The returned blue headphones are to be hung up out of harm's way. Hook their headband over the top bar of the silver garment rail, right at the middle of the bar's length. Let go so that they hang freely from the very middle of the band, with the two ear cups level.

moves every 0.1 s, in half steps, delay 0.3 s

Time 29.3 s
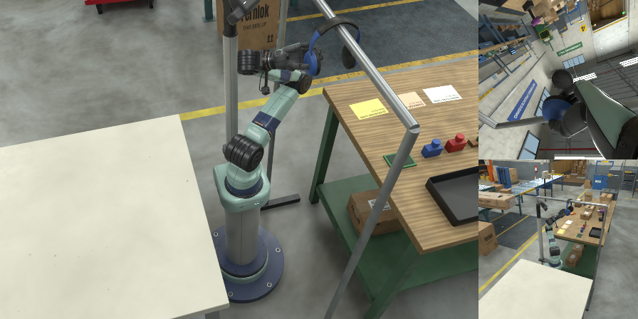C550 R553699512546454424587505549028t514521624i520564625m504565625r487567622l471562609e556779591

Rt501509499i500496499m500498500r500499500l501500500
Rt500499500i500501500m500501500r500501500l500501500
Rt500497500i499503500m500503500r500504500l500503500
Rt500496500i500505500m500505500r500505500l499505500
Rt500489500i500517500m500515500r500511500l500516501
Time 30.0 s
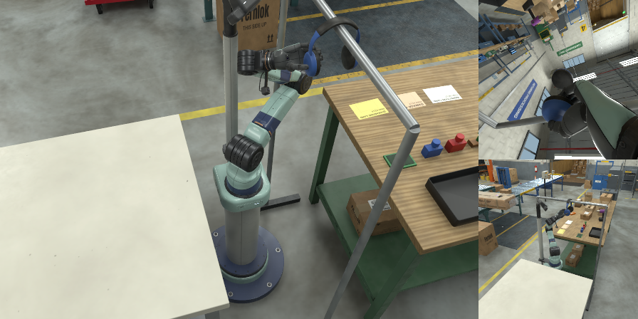C550 R553699512546454424587505549032t514519624i521565625m504567625r487569622l471563609e556779591

Rt501502500l502507499
hold
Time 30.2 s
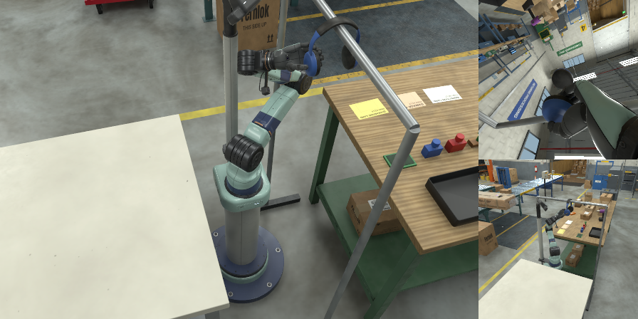C550 R553699512546454424587505549042t514515624i521571625m504572626r487574622l471569610e556779591

R500504500t500498500i500504500m500504500r500505500l501505500e505500497
R500518503t500497500e508510499
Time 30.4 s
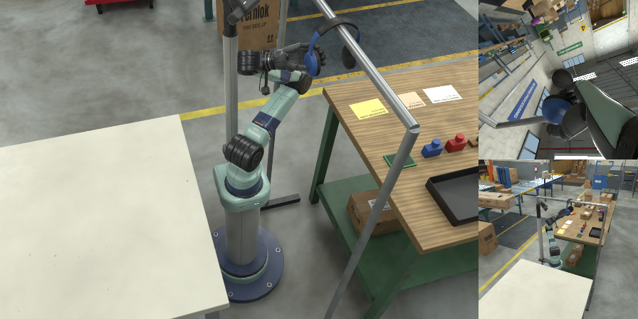C550 R553699512546454424587505549054t514511624i521580625m504579626r487579622l471578610e556779591

R499536504l500503500e510524503
R498562509r500501500e512546510
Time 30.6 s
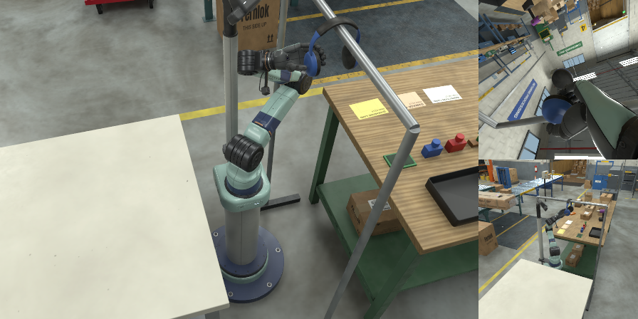C550 R553700512546454424587505549053t515512624i521580625m504580625r487580622l472582609e556779591

R497586513e514566514
R496608515e517586517
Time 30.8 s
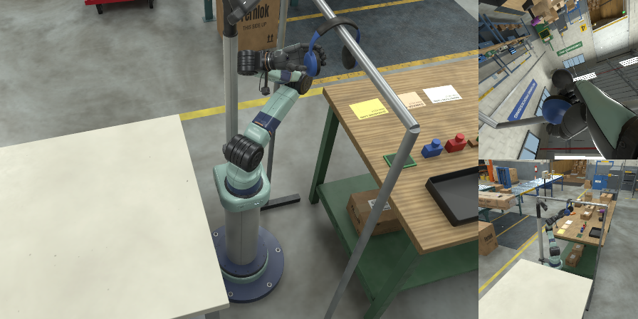C550 R553700512546454424587505549057t515511624i521583625m504583625r487584622l472585609e556780590

R496622517e519598515
R496616515e517596511
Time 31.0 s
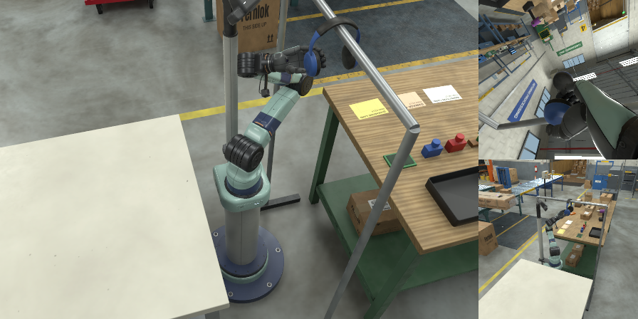C550 R553703513546454424587505549059t515510624i521584625m504584625r487585622l472586609e557782591

R497604513e546578478
R497584510e583548435
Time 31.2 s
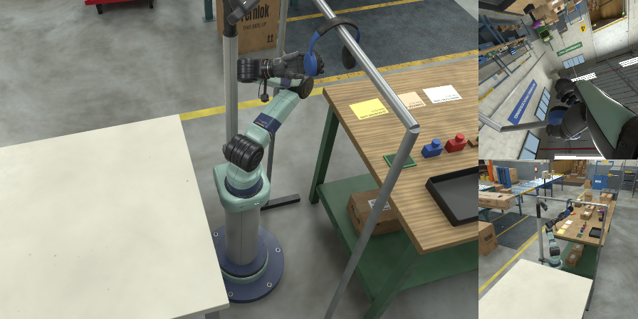C550 R552711514546454424587505549059t515510624i521584625m504584625r487585622l472586609e558788592

R498566509e602522405
R501546506e586506412
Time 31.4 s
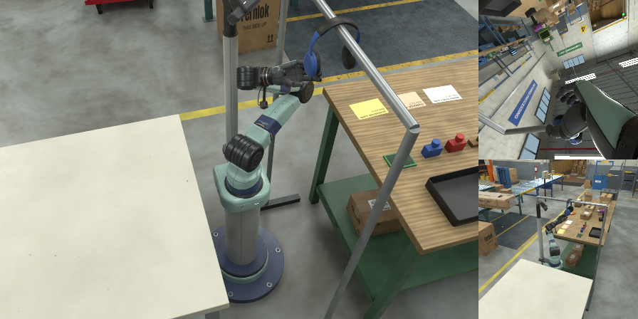C550 R552720515546453424587505549059t515510624i521584625m504584625r487585622l472587609e560796593

R500526503e552498442
Re523494472
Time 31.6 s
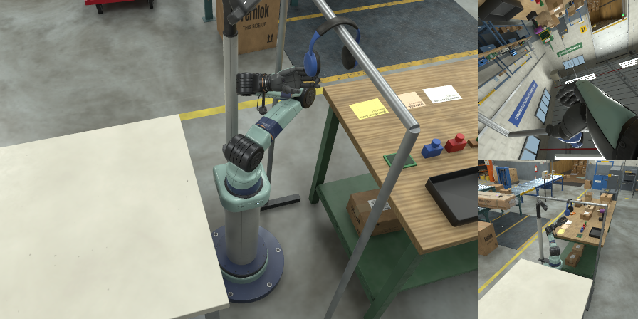C550 R552726516546453424587505549059t515510624i521584625m504584625r487585622l472587609e564801591

hold
hold
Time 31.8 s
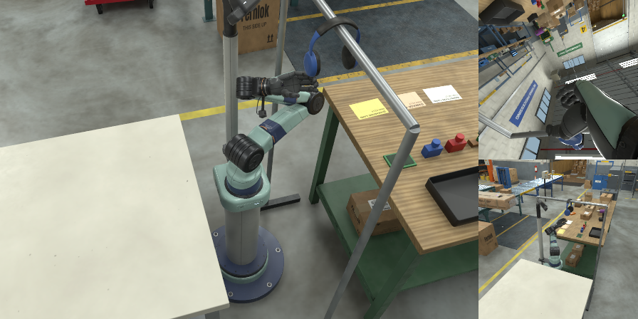C550 R552731517545454424587505549059t515510624i521584625m504584625r487585622l472587609e572803583

hold
hold
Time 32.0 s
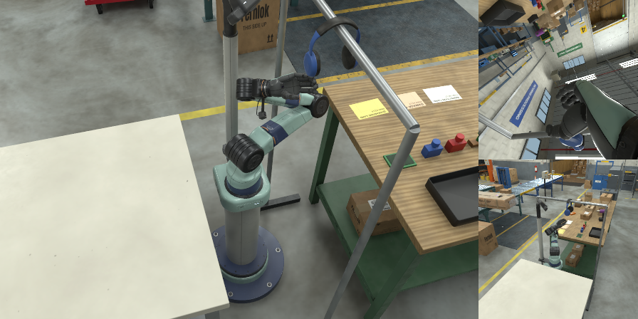C550 R552733517546454424587505549059t515510624i521584625m504584625r487585622l472587609e575803580

hold
hold
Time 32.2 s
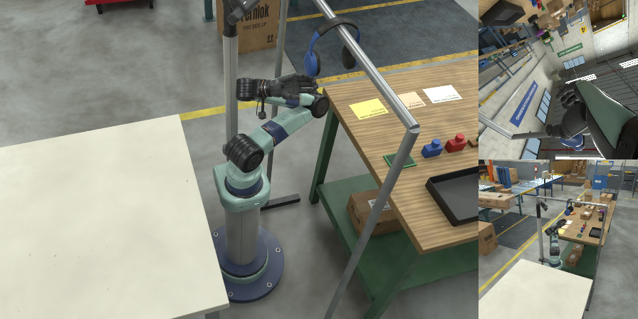C550 R552733517546454424587505549059t515510624i521584625m504584625r487585622l472587609e575802579

hold
hold
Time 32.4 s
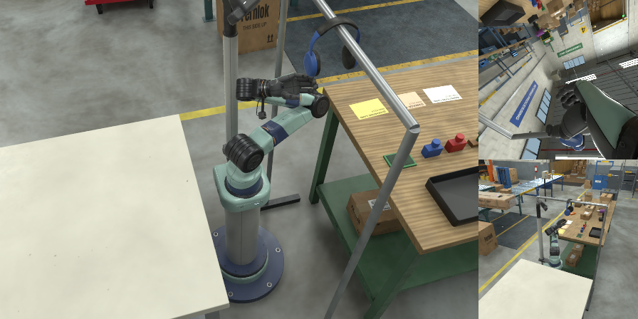C550 R552733517546454424587505549059t515510624i521584625m504584625r487585622l472587609e575802579

hold
hold
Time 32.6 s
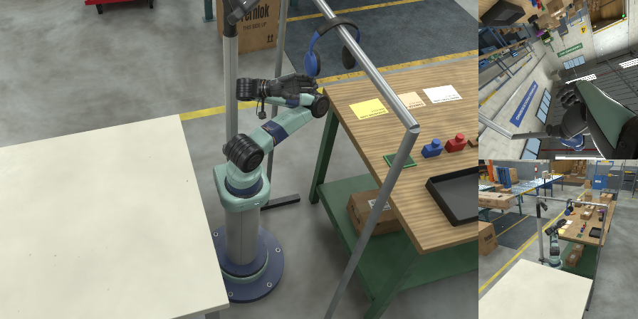C550 R552733517546454424587505549059t515510624i521584625m504584625r487585622l472587609e575802579

hold
hold
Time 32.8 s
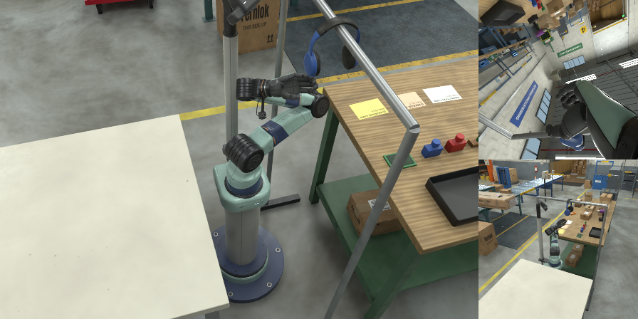C550 R552733517546454424587505549059t515510624i521584625m504584625r487585622l472587609e575802579

done
